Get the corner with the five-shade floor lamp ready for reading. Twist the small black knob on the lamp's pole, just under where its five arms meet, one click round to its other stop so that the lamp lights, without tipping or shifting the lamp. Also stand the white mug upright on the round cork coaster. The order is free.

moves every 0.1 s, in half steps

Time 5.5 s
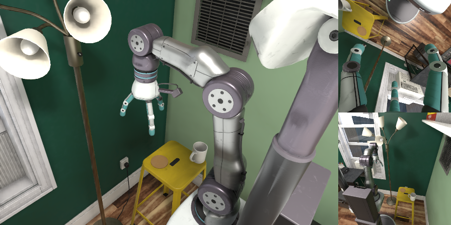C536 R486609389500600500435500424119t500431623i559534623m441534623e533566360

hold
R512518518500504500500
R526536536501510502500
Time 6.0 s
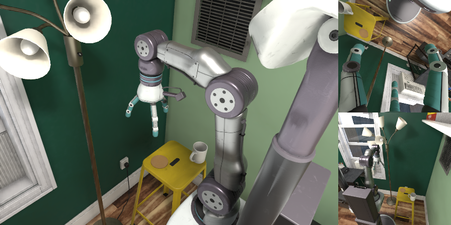C536 R490615395500600500431500428119t500431623i559534623m441534623e535566360

R553578573502520503500
R554580574504520502500
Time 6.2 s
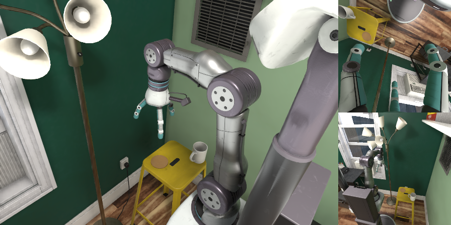C536 R495623402499600501426500433119t500431623i559534623m441534623e536566360

R554580574504520502500
R555580576504518502500
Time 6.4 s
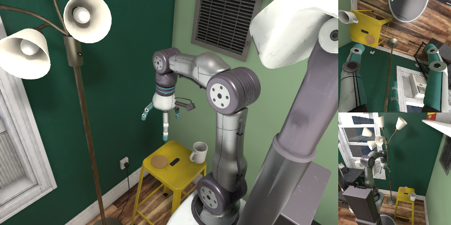C536 R500631409499600502422500438119t500431623i559534623m441534623e535566363

R557578575504516502500
R557580575504514502500
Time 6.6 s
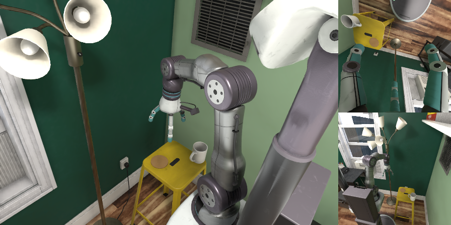C536 R506638416498600503418500442119t500431623i559534623m441534623e535567367

R557580575504514502500
R555580576506512501500
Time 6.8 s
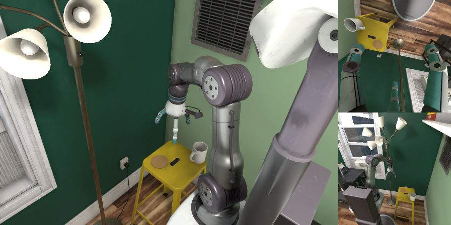C536 R511646423498600504416501446119t500431623i559534623m441534623e534568372

R555580576506510501500
R557580575504508499500
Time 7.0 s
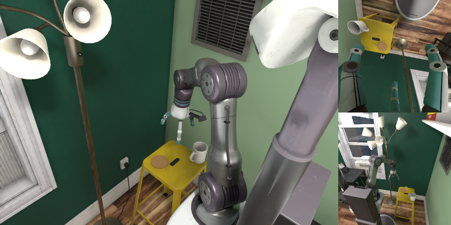C536 R516654431498600506414501449119t500431623i559534623m441534623e533570379

R557580575504506499500
R557580575504506499500
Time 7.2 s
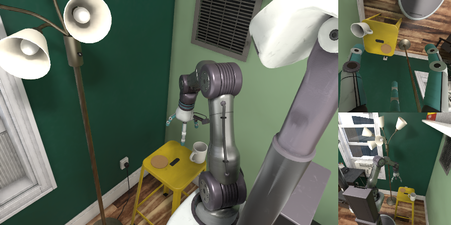C536 R521662438498600507413502451119t500431623i559534623m441534623e534574387

R557580575506504498500
R557580575
